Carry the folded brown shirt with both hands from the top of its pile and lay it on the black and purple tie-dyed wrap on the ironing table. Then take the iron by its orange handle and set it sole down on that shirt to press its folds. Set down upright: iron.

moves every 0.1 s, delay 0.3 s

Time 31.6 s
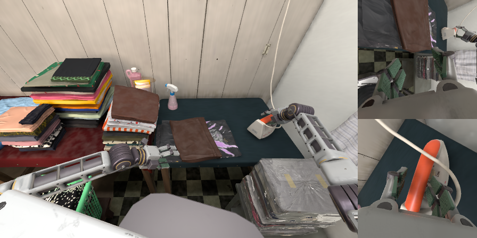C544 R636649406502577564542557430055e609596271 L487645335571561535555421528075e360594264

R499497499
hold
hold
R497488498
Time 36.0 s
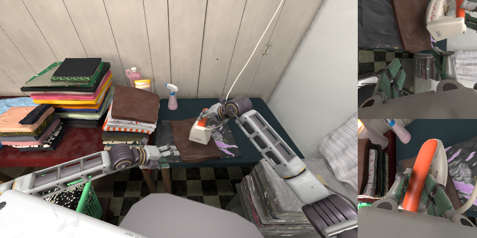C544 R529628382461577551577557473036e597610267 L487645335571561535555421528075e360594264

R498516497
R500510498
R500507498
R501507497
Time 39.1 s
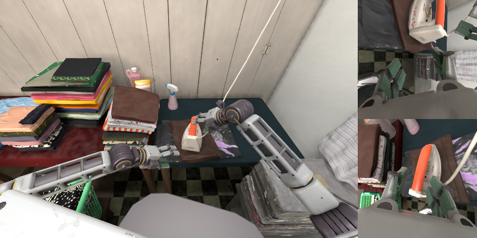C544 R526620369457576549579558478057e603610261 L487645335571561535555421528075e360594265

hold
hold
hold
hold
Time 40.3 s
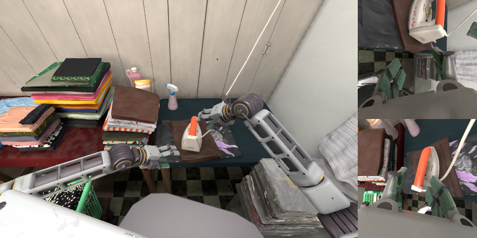C544 R528615367457576548579558478057e605609261 L487645335571561535555421528075e360594265

done
